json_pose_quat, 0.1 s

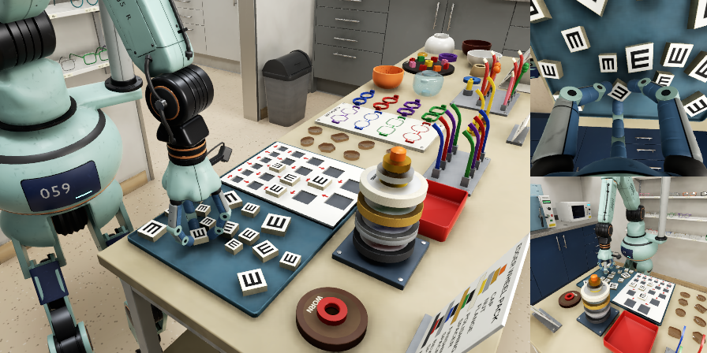R 374 157 28, 0 -1 -100, 99 -14 0, 26, tips 0 -19 146, 20 11 146, -19 9 146. Base. Camera 905 -59 485, -70 48 -52, 57 82 -2
{"arm": {"position": [0.374, 0.157, 0.028], "rotation": [0.002, 0.754, 0.657, -0.002], "gripper": 0.026, "thumb": [0.000, -0.019, 0.146], "index": [0.020, 0.011, 0.146], "middle": [-0.019, 0.009, 0.146]}, "base": [0.000, 0.000, 0.000]}

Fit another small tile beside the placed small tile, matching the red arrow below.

{"arm": {"position": [0.373, 0.159, 0.043], "gripper": 0.011, "thumb": [0.000, -0.016, 0.145], "index": [0.012, 0.007, 0.143], "middle": [-0.012, 0.008, 0.144]}}
